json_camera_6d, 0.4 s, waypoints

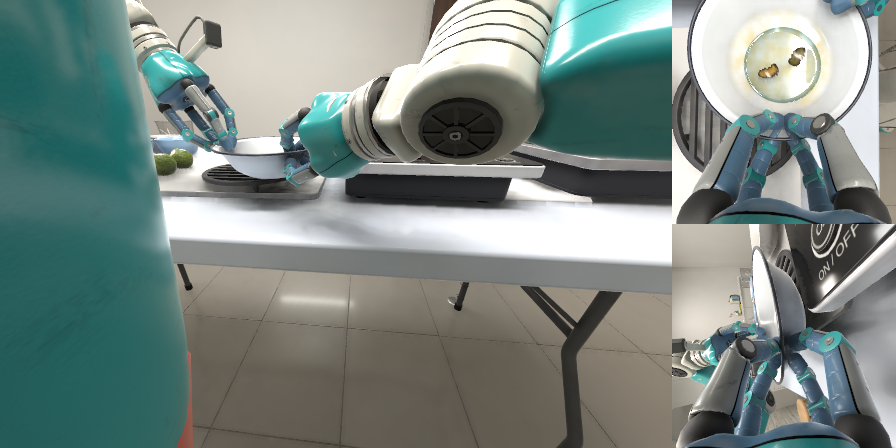R -51 -94 299, -61 -6 79, -40 88 -25, 9, tips 0 -8 122, 14 0 120, 0 15 121, -8 0 124. L -176 -126 353, 54 77 33, 53 -1 -85, 2, tips 0 8 123, 7 0 122, 0 -8 123, -8 0 122. Camera 875, 0 -90 -44
{"right": {"position": [-0.051, -0.094, 0.299], "rotation": [0.679, 0.467, 0.566, -0.401, 0.882, -0.246], "gripper": 0.009, "thumb": [0.000, -0.008, 0.122], "index": [0.014, 0.000, 0.120], "middle": [0.000, 0.015, 0.121], "ring": [-0.008, 0.000, 0.124]}, "left": {"position": [-0.176, -0.126, 0.353], "rotation": [0.650, -0.634, 0.419, 0.534, -0.012, -0.846], "gripper": 0.002, "thumb": [0.000, 0.008, 0.123], "index": [0.007, 0.000, 0.122], "middle": [0.000, -0.008, 0.123], "ring": [-0.008, 0.000, 0.122]}}

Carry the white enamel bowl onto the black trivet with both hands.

{"right": {"position": [-0.051, -0.091, 0.300], "rotation": [0.676, 0.474, 0.564, -0.418, 0.877, -0.236], "gripper": 0.000, "thumb": [0.000, 0.007, 0.112], "index": [-0.004, 0.000, 0.110], "middle": [0.000, -0.007, 0.109], "ring": [0.016, 0.000, 0.106]}, "left": {"position": [-0.175, -0.121, 0.356], "rotation": [0.650, -0.633, 0.420, 0.529, -0.019, -0.848], "gripper": 0.000, "thumb": [0.000, -0.007, 0.113], "index": [-0.014, -0.002, 0.108], "middle": [0.002, 0.017, 0.105], "ring": [0.014, -0.002, 0.106]}}
